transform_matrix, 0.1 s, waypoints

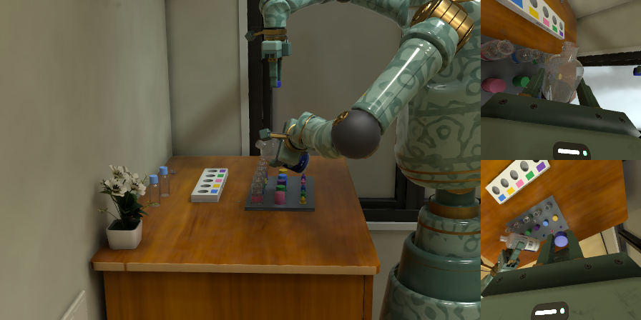R 501 -162 295, -1 0 -100, -10 -99 0, 24. L 458 38 135, 53 -73 -44, -13 -58 80, 59. Base. Camera 143 1578 520, 25 -93 -25, -97 -26 -2
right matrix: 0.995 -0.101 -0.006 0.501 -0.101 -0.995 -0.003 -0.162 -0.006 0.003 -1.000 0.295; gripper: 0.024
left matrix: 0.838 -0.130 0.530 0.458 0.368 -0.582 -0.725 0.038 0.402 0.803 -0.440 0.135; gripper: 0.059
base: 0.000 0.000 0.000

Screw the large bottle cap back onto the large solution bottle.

right matrix: 0.994 -0.111 -0.012 0.502 -0.111 -0.994 -0.003 -0.162 -0.012 0.004 -1.000 0.295; gripper: 0.014
left matrix: 0.809 -0.200 0.552 0.464 0.340 -0.608 -0.718 0.030 0.479 0.768 -0.424 0.141; gripper: 0.053
